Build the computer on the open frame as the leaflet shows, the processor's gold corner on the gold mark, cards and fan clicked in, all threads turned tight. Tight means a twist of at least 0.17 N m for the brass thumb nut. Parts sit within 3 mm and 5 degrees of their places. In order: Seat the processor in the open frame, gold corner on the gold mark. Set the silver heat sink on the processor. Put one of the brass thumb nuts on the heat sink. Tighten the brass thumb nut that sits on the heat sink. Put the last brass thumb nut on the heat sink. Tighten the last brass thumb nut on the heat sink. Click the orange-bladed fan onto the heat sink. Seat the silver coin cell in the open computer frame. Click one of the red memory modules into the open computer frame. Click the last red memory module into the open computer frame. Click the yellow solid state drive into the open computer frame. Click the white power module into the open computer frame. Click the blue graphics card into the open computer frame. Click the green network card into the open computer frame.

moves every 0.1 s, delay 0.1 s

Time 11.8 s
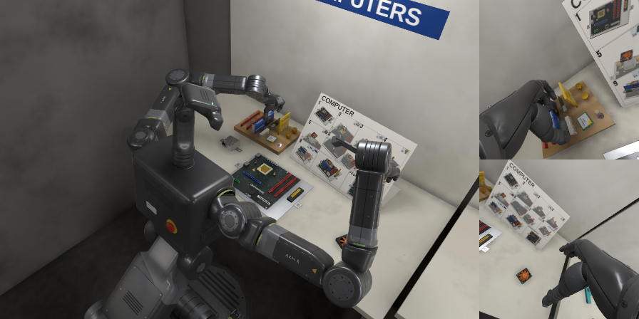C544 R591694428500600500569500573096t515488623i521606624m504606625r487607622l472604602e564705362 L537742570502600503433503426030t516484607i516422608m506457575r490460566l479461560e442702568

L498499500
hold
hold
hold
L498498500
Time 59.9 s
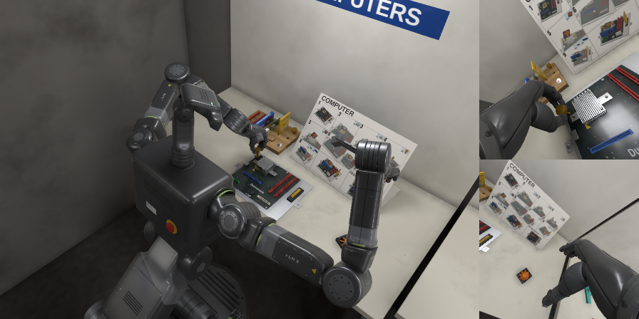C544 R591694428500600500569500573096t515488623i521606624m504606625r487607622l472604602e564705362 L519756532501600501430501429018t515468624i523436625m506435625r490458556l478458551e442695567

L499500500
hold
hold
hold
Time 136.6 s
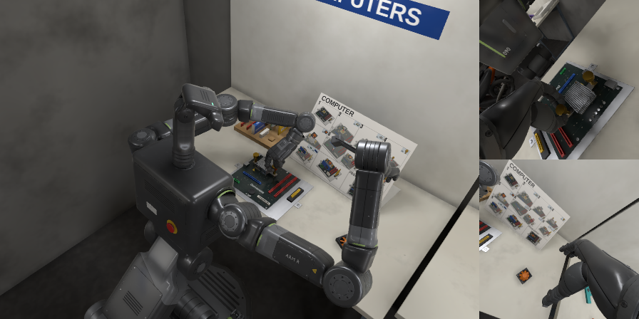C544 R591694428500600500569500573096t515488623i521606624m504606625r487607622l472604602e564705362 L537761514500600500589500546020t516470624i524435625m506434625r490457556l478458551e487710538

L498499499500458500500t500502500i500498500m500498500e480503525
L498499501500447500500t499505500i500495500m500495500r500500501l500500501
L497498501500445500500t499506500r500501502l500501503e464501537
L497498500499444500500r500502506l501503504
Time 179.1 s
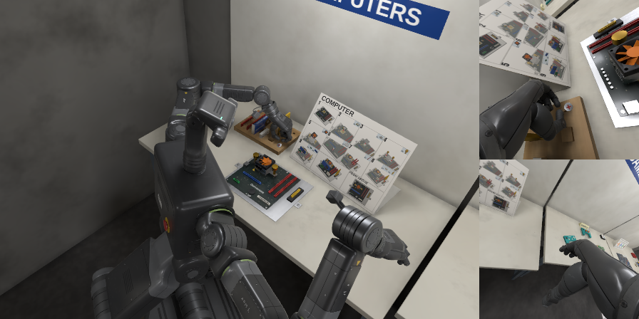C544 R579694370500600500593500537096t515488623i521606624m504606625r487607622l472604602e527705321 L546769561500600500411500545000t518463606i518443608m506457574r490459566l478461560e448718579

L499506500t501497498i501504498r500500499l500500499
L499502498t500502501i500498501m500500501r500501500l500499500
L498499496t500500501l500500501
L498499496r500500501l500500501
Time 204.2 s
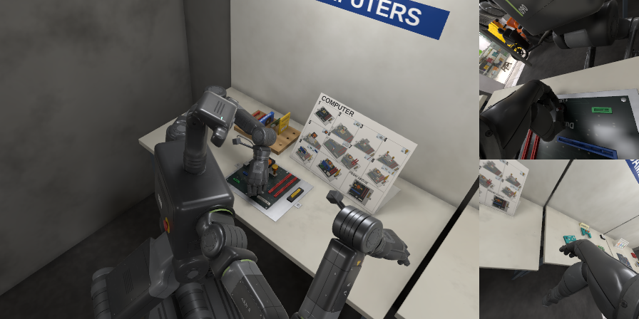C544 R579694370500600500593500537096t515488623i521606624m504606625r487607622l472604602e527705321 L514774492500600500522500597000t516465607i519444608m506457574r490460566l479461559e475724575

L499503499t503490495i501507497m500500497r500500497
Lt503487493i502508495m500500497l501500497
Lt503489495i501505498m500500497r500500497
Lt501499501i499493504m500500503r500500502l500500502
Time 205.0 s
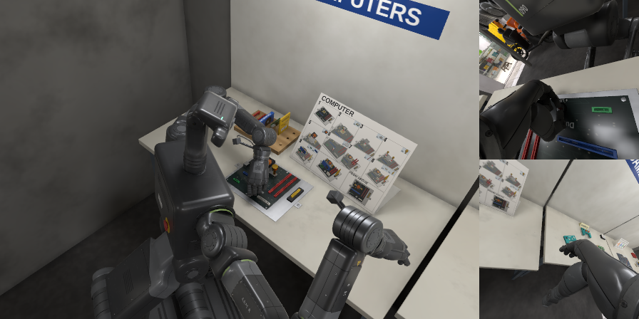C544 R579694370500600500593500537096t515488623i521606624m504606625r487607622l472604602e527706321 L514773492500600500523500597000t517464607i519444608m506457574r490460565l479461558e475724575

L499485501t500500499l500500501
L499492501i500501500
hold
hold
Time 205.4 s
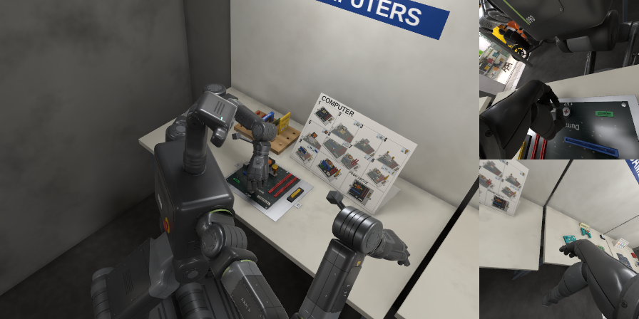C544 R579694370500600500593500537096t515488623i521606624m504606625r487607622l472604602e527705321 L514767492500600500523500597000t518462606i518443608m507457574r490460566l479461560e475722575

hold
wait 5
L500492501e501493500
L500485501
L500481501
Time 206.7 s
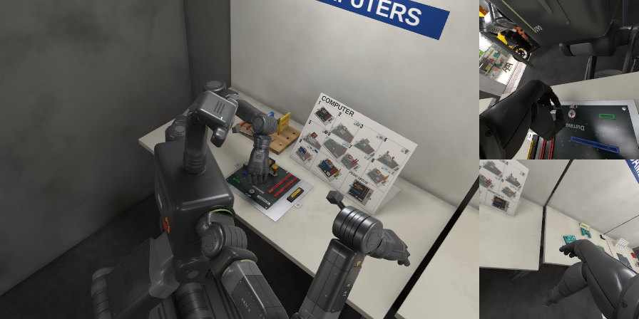C544 R579694370500600500593500537096t515488623i521606624m504606625r487607622l472604602e527705321 L514760492500600500523500597000t517463606i519444608m507457574r490460566l479461560e475718575

hold
Lt500504505i499495506m499500504
Lt500517515i498481515m499497520
Lt500531518i500464516m498476542
Lt500541511i503460508m497444544
Lt499532502i505473500m501448526
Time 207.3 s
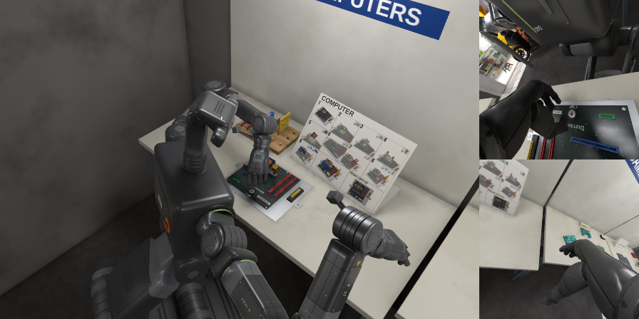C544 R579694370500600500593500537096t515488623i521606624m504606625r487607622l472604602e527705321 L514760492500600500523500597028t518480621i517422624m505452599r490460566l479461560e476718575

Lt498518498i506488498m502463507
Lt498506498m502484500
Li502497499m501493500
hold
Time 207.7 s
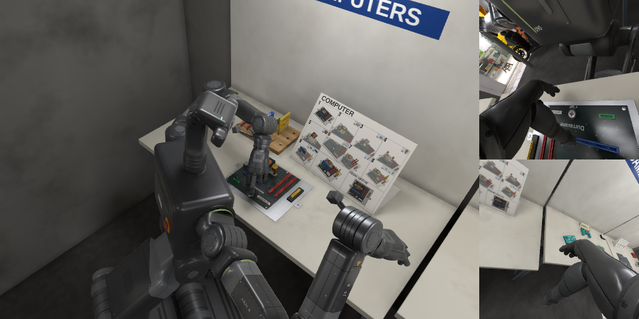C544 R579694370500600500593500537096t515488623i521606624m504606625r487607622l472604602e527705321 L514760492500600500523500597096t516511623i523396625m506396626r490460566l479461560e476718575

hold
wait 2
L500494514499497500500t500496501i500502500m500501499
L502487528499494500500t500488502i500507501m500506500
L502482542498491500500t500483501i500511500m500512500
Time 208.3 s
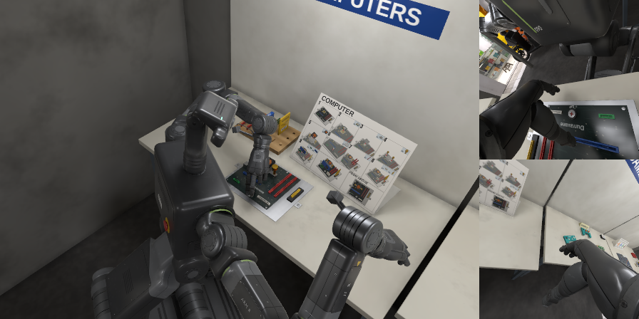C544 R579694370500600500593500537096t515488623i521606624m504606625r487607622l472604602e527705321 L514759493500600500521501598096t515511623i524397625m506394625r490460566l479461560e474718576

L502481548497489500500t500486500m500513500
L503481551497486501500t500489500i500504498m500512500
L504481552497485501500t499489500i500506499m500512500e459492504
L504482553497484500500t500486500i500511500m500512500
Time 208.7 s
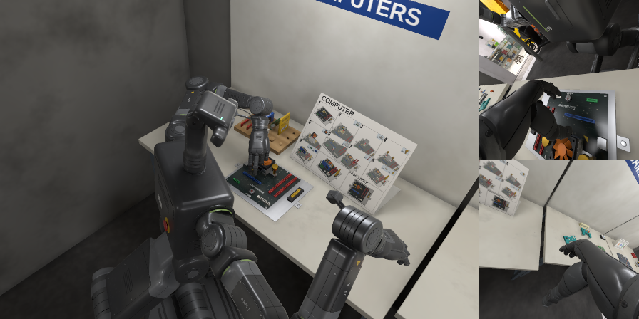C544 R579694370500600500593500537096t515488623i521606624m504606625r487607622l472604602e527705321 L515752512500600496506504600069t515493624i524408625m506409625r490460566l479461560e457716579

L503485553497484500500t500487500i500512500m500512500
L503487553496484500500t500490500i500512500m500512500
L503489554496483499500t500491500i500512500m500512500
L504492554497483499500t500491500i500512500m500512500
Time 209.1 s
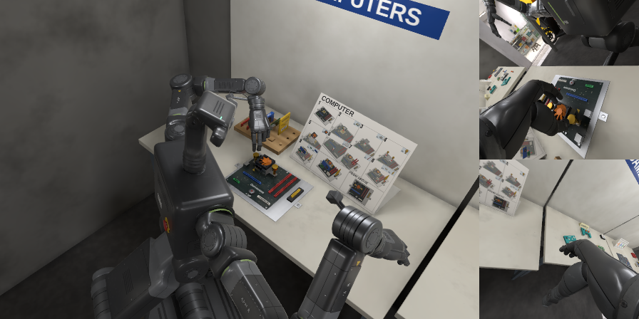C544 R579694370500600500593500537096t515488623i521606624m504606625r487607622l472604602e527705321 L516745533501600490483510598039t515478624i523422625m506425625r490460566l479461560e442714579

L504496555497483499500t500497500i500511500m500505500
L504499555497483499500t500497500i500505500m500505500
L503503554497483498500t500497499m500502499
L503508554498484498500t501484495i499507498m500509497r500499498l500500498
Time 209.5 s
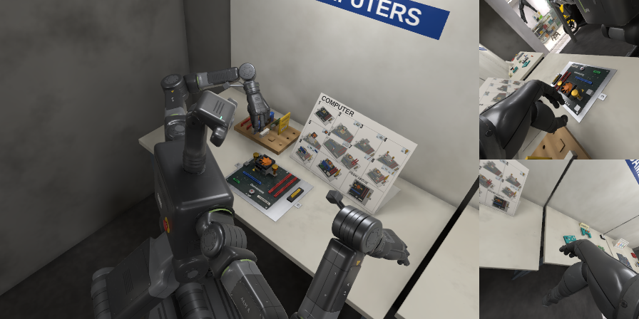C544 R579694370500600500593500537096t515488623i521606624m504606625r487607622l472604602e527705321 L518743556506599486460516590021t515471625i524436626m506435625r490460566l479461560e434714578

L503513553498484498500t500497499i500502499m500502499r499500500l500500499
L503516552498485498500t501490497i499507498m500505498r500500499l500500499
L503518551498485498500t499507503i501498501m500497502r500500501l500500501
L504519549498487498500t500499500i500501500m500501500r500499500l501500500
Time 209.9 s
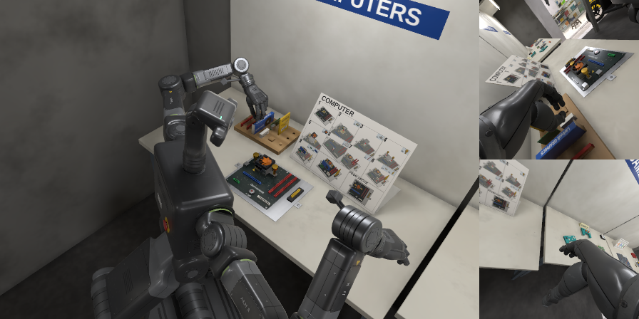C544 R579694370500600500593500537096t515488623i521606624m504606625r487607622l472604602e527705321 L519748578512598484441520578006t515462622i523440624m506441623r490460565l478461559e432715578

L503520545499488498500t499508502i501497501m500497502r500500501l501500501
L502522533499491499500t500505501e507502501
L501521520500494499500e505501501
L501512508m500499500
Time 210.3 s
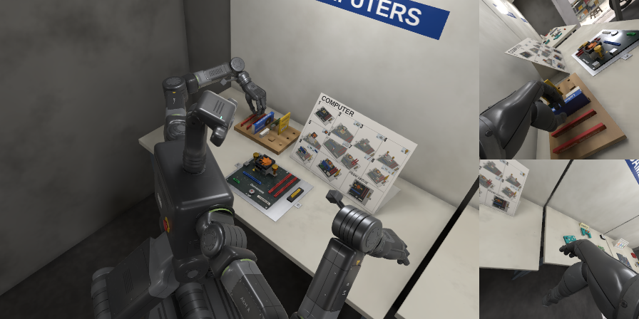C544 R579694370500600500593500537096t515488623i521606624m504606625r487607622l472604602e527705321 L520757596517597483429524566013t515467624i524439625m506439625r490460566l479461559e435716578

hold
L500499499
hold
hold
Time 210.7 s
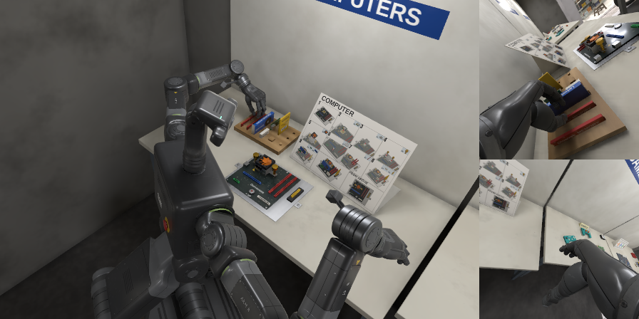C544 R579694370500600500593500537096t515488623i521606624m504606625r487607622l472604602e527705321 L521760598518597484428524565015t515468624i524438625m506438625r490460566l479461560e436716578

hold
hold
L501499498
hold
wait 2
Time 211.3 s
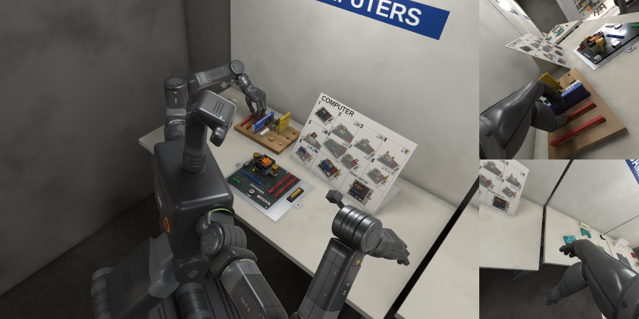C544 R579694370500600500593500537096t515488623i521606624m504606625r487607622l472604602e526705321 L521760598518597484428524565015t515468624i524438625m506438625r490460566l479461560e436716578

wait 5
L499509500
L498518500
L498521500499499501500
L500516500
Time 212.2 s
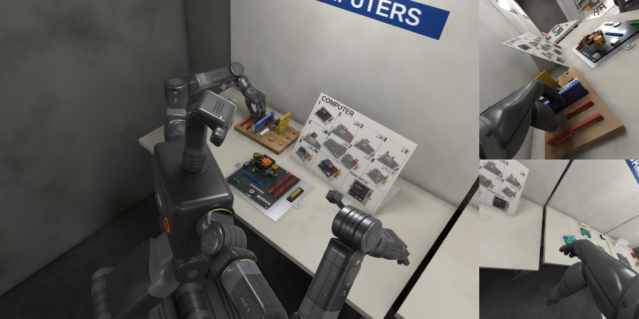C544 R579694370500600500593500537096t515488623i521606624m504606625r487607622l472604602e527705321 L520763598518597484428524565015t515468624i524438625m506438625r490460566l479461560e436717578

L500509500500500500500
hold
Lm500498501
Lt500497500i500502500m500501500
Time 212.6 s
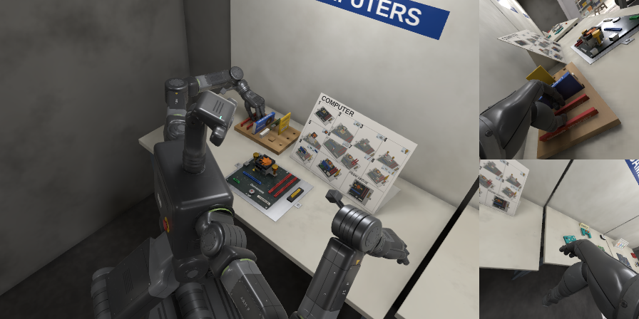C544 R578694370500600500593500537096t515488623i521606624m504606625r487607622l472604602e527705321 L520768598519597483428525564014t515468624i524438625m506439625r490460566l479461560e436718578

Lt500495500i500504500m500504500
Lm500505500
Lt500496500i500504500m500504500
Lt500496500i500504500m500505500
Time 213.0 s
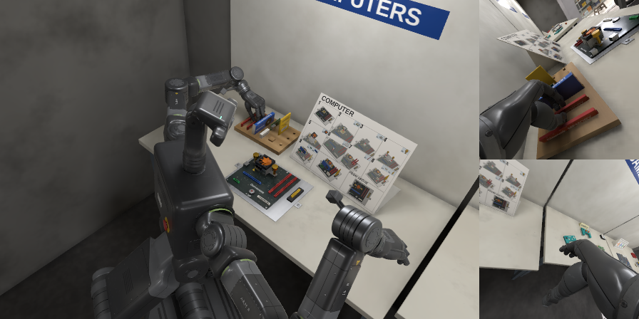C544 R579694370500600500593500537096t515488623i521606624m504606625r487607622l472604602e526705321 L520768598518597484428525565007t515464624i524442625m506442625r490460566l479461560e436718578

Lt500499500i500504500m501500500
Lt500501500i500505500m500499500
Lt502481493i498508497m499509496r500500499l500500499
Lt505462481i496516492m498518490r500500497l500500497
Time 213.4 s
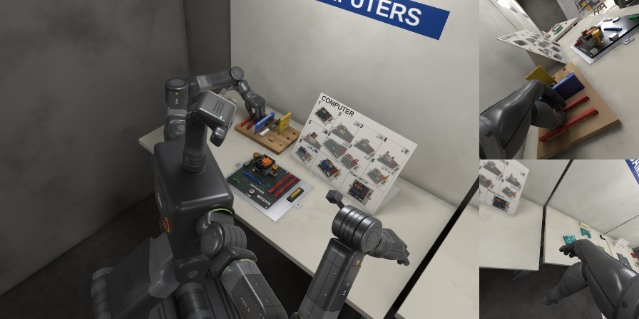C544 R579694370500600500593500537096t515488623i521606624m504606625r487607622l472604602e526705321 L520768598518597484428524565005t515464625i524445626m507443626r490460566l479461560e436718578

Lt508452468i494523487m498523485
Lr500500497l501500497
Li493524487m497524485r500500497
Lr500500497l501499498
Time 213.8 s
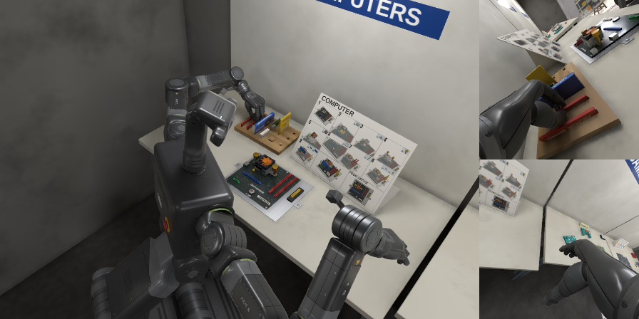C544 R579694370500600500593500537096t515488623i521606624m504606625r487607622l472604602e527705321 L520768598518597484428524565000t515460624i524446625m507445625r490460563l479461556e436718578

Lr500500497l500500498
hold
Lr500499497l500500498
L500495499
L500487499
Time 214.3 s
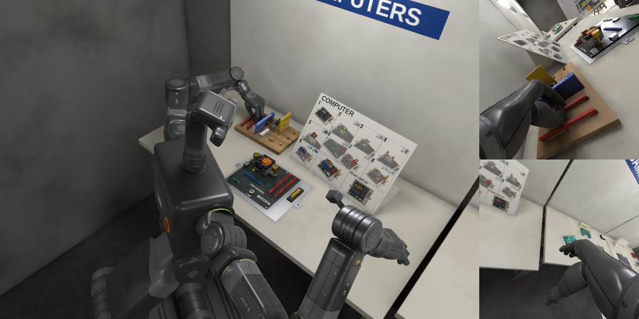C544 R579694370500600500593500537096t515488623i521606624m504606625r487607622l472604602e527705321 L520768598518597484428524565000t515460624i524445625m506445625r491460558l479461553e436718578

L501478500r499499499l500499499
L501471500
L500473500
L500484499t507455470i494525486r500499499l500499499
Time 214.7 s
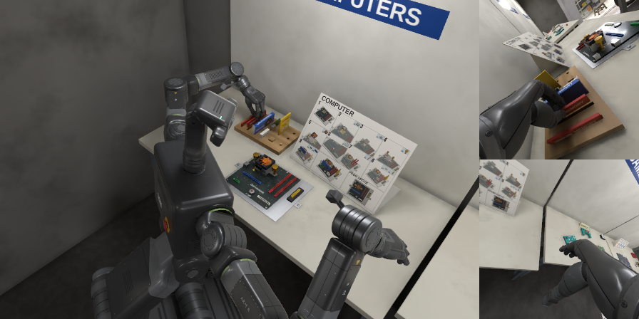C544 R579694370500600500593500537096t515488623i521606624m504606625r487607622l472604602e526705321 L520761598518597484428524565000t515460624i524445625m506445625r490459557l479459552e436717578

L500495499
hold
hold
hold
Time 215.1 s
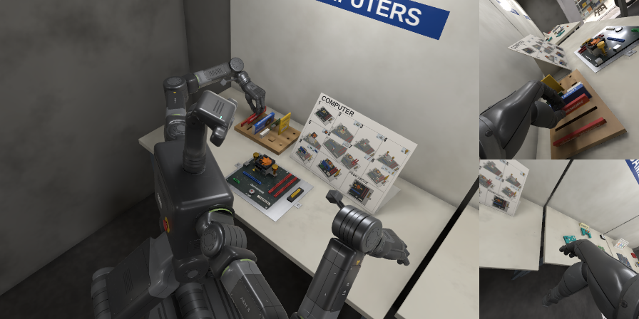C544 R579694370500600500593500537096t515488623i521606624m504606625r487607622l472604602e526705321 L520757598518597484428524565000t515460624i523445625m506445625r490458556l478458551e435716578

L500499500
L500495499
L501483497
L503473490
L506467477
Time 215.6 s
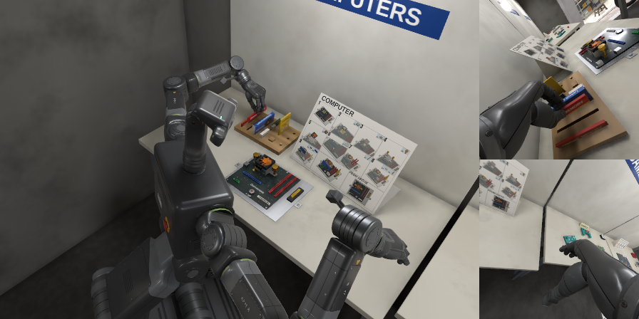C544 R579694370500600500593500537096t515488623i521606624m504606625r487607622l472604602e527705321 L521753597518597484428524565000t515460624i523445625m506445625r490458556l478458551e435716578

L509469464501500501500
L511478455501501501500
L512488449501501501500
L513495447
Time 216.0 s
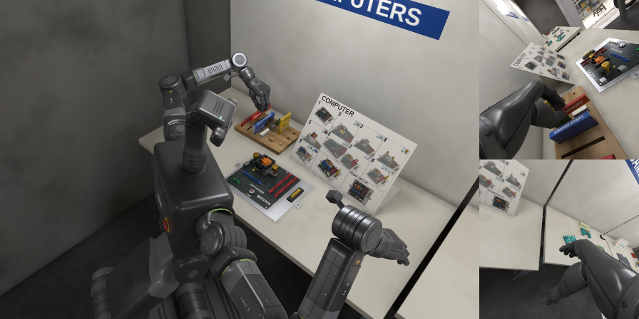C544 R579694370500600500593500537096t515488623i521606624m504606625r487607622l472604602e526705321 L525742582517597485428523566000t515460624i523445625m506445625r490458556l478458551e433714578

L513497447
L513499447500501501500
L514500447501501501500e508497503
L514499447
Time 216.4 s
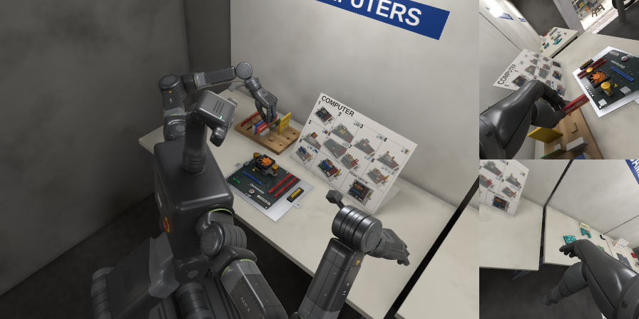C544 R579694370500600500593500537096t515488623i521606624m504606625r487607622l472604602e527705321 L530742560515598486428521566000t515460624i523445625m506445625r490458556l478458551e432714578

L514498447501501500500
L513500447
L513500448500501501500
L513499448
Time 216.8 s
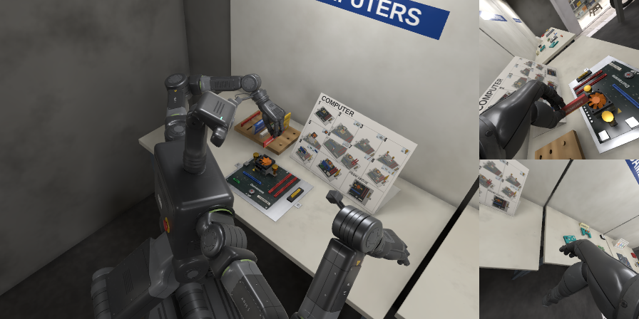C544 R579694370500600500593500537096t515488623i521606624m504606625r487607622l472604602e527705321 L536742538514598487429519567000t515460624i523445625m506445625r490458556l478458551e439713579

L514499447501501500500
L513501447e537494499
L513505447501500501500
L512511450
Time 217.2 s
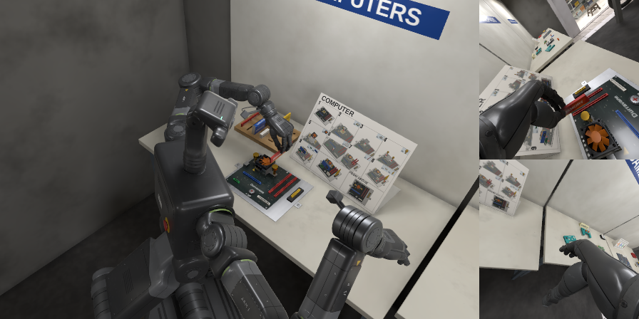C544 R579694370500600500593500537096t515488623i521606624m504606625r487607622l472604602e527705321 L542742516513598488429518568000t515460624i523445625m506445625r490458556l478458551e452713579

L510521456
L508532467500501500500
L505535479
L502532490t507456471m498524484r500499500
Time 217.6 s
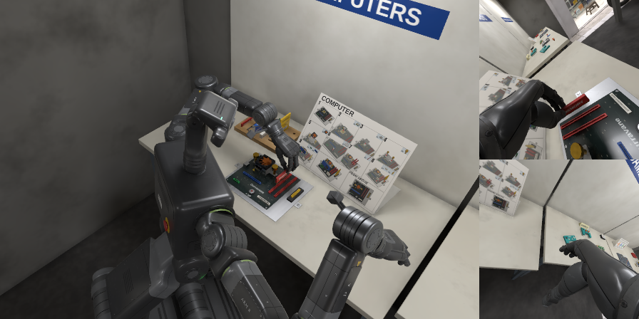C544 R579694370500600500593500537096t515488623i521606624m504606625r487607622l472604602e527705321 L546752500512599489429516569000t515460624i523445625m506445625r490458556l478458551e468714577

L499522497500500500500
L499511501
L499503501
hold
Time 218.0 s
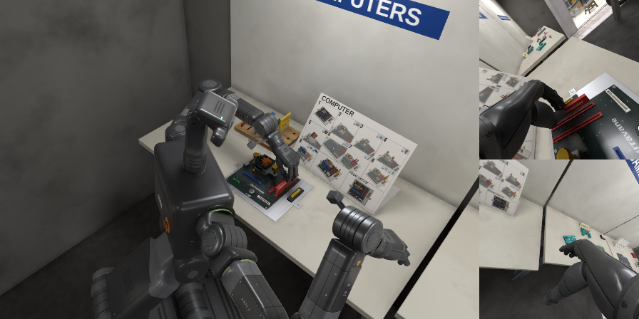C544 R579694370500600500593500537096t515488623i521606624m504606625r487607622l472604602e527705321 L547760498512599489429516569000t515460624i523445625m506446625r490457556l478458551e470718577

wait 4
L499498502
hold
L499499502
hold
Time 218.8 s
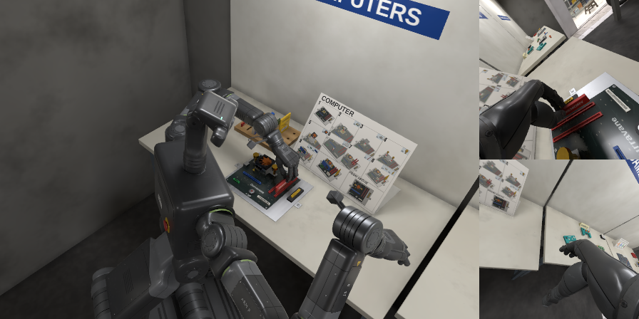C544 R579694370500600500593500537096t515488623i521606624m504606625r487607622l472604602e527705321 L546760498512599489429516569000t515460624i523445625m506446625r490457556l478458551e470718577

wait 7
L499500500
L499502500
L499503500
L499503501500499500500
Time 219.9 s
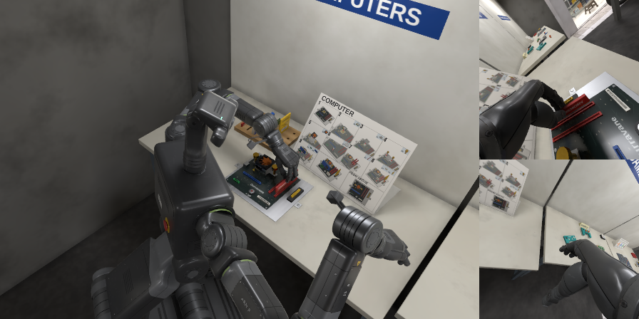C544 R579694370500600500593500537096t515488623i521606624m504606625r487607622l472604602e527705321 L546761498512599489429516569000t515460624i523445625m506446625r490457556l478458551e470718577

L499503501
L499504500
L499503500
L499503500e501498500
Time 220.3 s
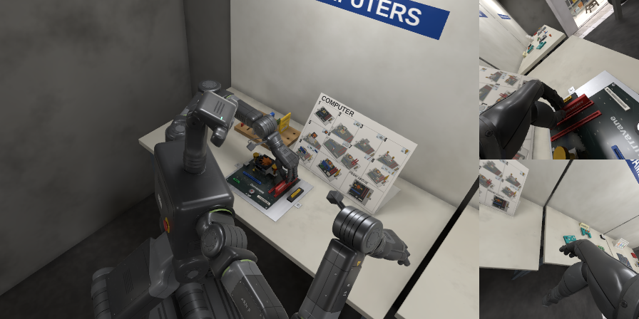C544 R579694370500600500593500537096t515488623i521606624m504606625r487607622l472604602e527705321 L546763498512599490429516568000t515460624i523445625m506446625r490457556l478458551e470719577

L499503501
L500502501t506456472i495525486m498525484
L500502501
L499503501
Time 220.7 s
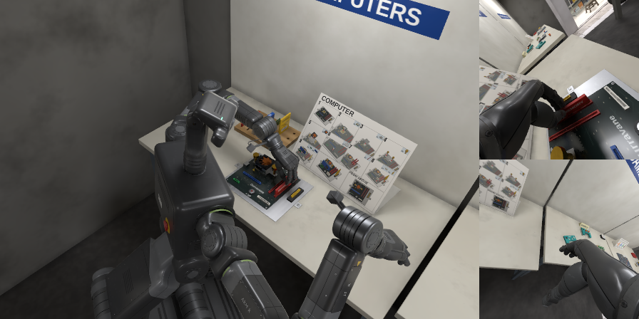C544 R579694370500600500593500537096t515488623i521606624m504606625r487607622l472604602e527706321 L546764498512599490429516568000t515460624i523445625m506446625r490457556l478458551e470719577

L499503501
L499502500
hold
hold
